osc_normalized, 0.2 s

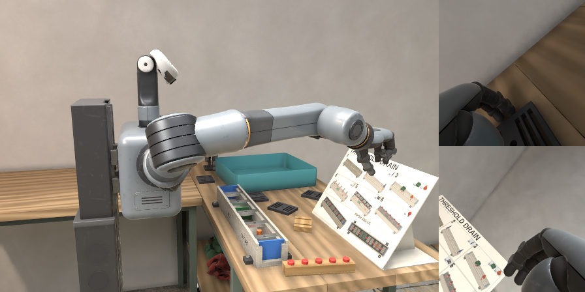R 588 -343 329, 45 22 -87, 79 37 50, 31, tips 17 23 124, 26 71 124, 6 70 124, -13 40 66. L 420 829 15, 1 1 -100, -5 -100 -1, 91, tips 17 7 124, 28 -100 125, 6 -101 124, -13 -40 66. Base. Camera 14 -1108 565, 22 95 -21, 97 -22 0

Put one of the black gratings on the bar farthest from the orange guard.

[0.000, 0.000, 0.000, 0.000, 0.000, 0.000, 0.35, 0.000, 0.000, 0.000, 0.000, 0.000, 0.000, 0.000, 0.000, 0.000, 0.000, 0.000, 0.000, 0.000, 0.000, -0.003, 0.000, 0.000, 0.000, -0.70, 0.000, -0.022, 0.000, -0.002, 0.026, -0.002, 0.000, 0.027, 0.000, 0.000, 0.000, 0.000, 0.000, 0.000, 0.000]
